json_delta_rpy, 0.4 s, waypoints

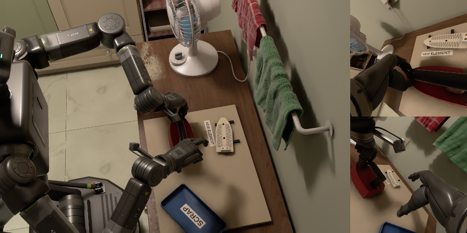R 524 -166 162, 33 20 -92, 79 47 38, 96, tips 15 -12 123, 24 105 124, 6 106 125, -10 40 66, -22 39 60. L 518 53 78, 0 0 -100, -81 -59 0, 19, tips 15 -30 124, 24 -65 125, 6 -64 125, -10 -42 58, -22 -41 52. Camera 422 -836 1343, 6 58 -82, 98 -19 -6

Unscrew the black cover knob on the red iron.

{"right": {"position": {"x": -0.3, "y": -0.1, "z": 0.1}, "rotation": {"roll": -0.1, "pitch": 0.0, "yaw": 0.0}, "thumb": {"thumb_x": -0.2, "thumb_y": 0.3, "thumb_z": 0.1}, "index": {"index_x": -0.6, "index_y": 0.2, "index_z": -0.1}, "middle": {"middle_x": -0.2, "middle_y": 0.0, "middle_z": 0.0}, "ring": {"ring_x": 0.1, "ring_y": 0.0, "ring_z": 0.1}, "little": {"little_x": 0.2, "little_y": 0.0, "little_z": -0.1}}, "left": {"position": {"x": 0.1, "y": 0.5, "z": 3.5}, "rotation": {"roll": 0.0, "pitch": -0.1, "yaw": 0.0}, "grip": 0.05, "thumb": {"thumb_x": 0.4, "thumb_y": -7.6, "thumb_z": -2.3}, "index": {"index_x": -0.6, "index_y": 5.7, "index_z": -1.4}, "middle": {"middle_x": 0.3, "middle_y": 4.2, "middle_z": -1.7}, "ring": {"ring_x": 0.0, "ring_y": -0.8, "ring_z": -1.8}, "little": {"little_x": -0.2, "little_y": -1.0, "little_z": -1.5}}}
